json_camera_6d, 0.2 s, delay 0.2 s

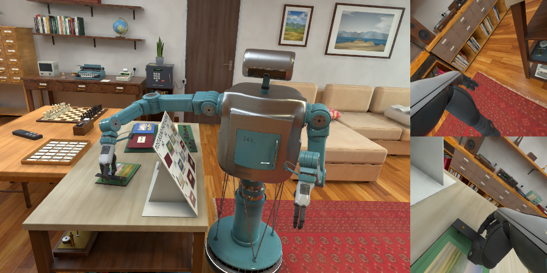R -387 171 1063, 4 93 35, -8 36 -93, 10, tips 17 29 107, 18 63 108, 6 45 65. L 361 308 1018, -2 86 50, 27 -48 83, 96, tips 15 12 123, 21 -106 124, 4 -106 125. Base. Camera 1388, 6 -93 -36
{"right": {"position": [-0.387, 0.171, 1.063], "rotation": [0.996, -0.011, -0.087, -0.077, 0.355, -0.932], "gripper": 0.010, "thumb": [0.017, 0.029, 0.107], "index": [0.018, 0.063, 0.108], "middle": [0.006, 0.045, 0.065]}, "left": {"position": [0.361, 0.308, 1.018], "rotation": [-0.963, -0.148, 0.224, 0.269, -0.481, 0.835], "gripper": 0.096, "thumb": [0.015, 0.012, 0.123], "index": [0.021, -0.106, 0.124], "middle": [0.004, -0.106, 0.125]}, "base": [0.000, 0.000, 0.000]}

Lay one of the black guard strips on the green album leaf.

{"right": {"position": [-0.387, 0.173, 1.064], "rotation": [0.996, -0.010, -0.086, -0.077, 0.354, -0.932], "gripper": 0.000, "thumb": [0.017, 0.032, 0.105], "index": [0.019, 0.058, 0.106], "middle": [0.006, 0.045, 0.065]}, "left": {"position": [0.361, 0.308, 1.018], "rotation": [-0.963, -0.148, 0.224, 0.269, -0.481, 0.835], "gripper": 0.096, "thumb": [0.015, 0.012, 0.123], "index": [0.021, -0.106, 0.124], "middle": [0.004, -0.106, 0.125]}, "base": [0.000, 0.000, 0.000]}
